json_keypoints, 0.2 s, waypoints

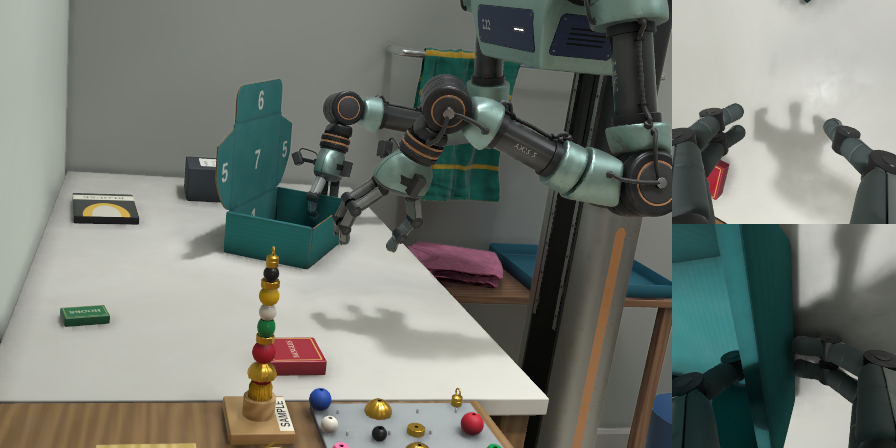R 373 -207 820, 19 21 -96, -50 -82 -28, 17, tips 0 -19 129, 12 15 130, -12 15 130. L 392 222 920, 30 -25 -92, -94 -25 -24, 76, tips 0 48 146, 12 -46 146, -12 -46 146. Base. Camera 759 1385 1270, -25 -93 -27, -97 23 11
{"right": {"points": [350.0, -232.3, 934.9, 382.0, -192.0, 824.9, 363.4, -222.8, 814.5], "thumb": [0.0, -19.5, 129.1], "index": [11.5, 14.8, 130.3], "middle": [-11.5, 15.3, 130.2]}, "left": {"points": [356.0, 251.5, 1030.5, 346.6, 209.7, 908.5, 437.1, 233.7, 931.4], "thumb": [0.0, 47.5, 145.6], "index": [11.5, -46.1, 146.3], "middle": [-11.5, -46.0, 146.4]}, "base": [0.0, 0.0, 0.000]}

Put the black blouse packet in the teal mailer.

{"right": {"points": [349.7, -232.5, 934.8, 387.3, -183.0, 827.9, 357.7, -232.1, 811.4], "thumb": [0.0, -28.5, 129.5], "index": [11.5, 27.7, 130.3], "middle": [-11.5, 28.2, 130.2]}, "left": {"points": [355.8, 251.4, 1030.5, 346.5, 209.6, 908.5, 437.0, 233.6, 931.4], "thumb": [0.0, 47.7, 145.6], "index": [11.5, -46.0, 146.4], "middle": [-11.5, -45.5, 146.2]}, "base": [0.0, -0.1, 0.000]}
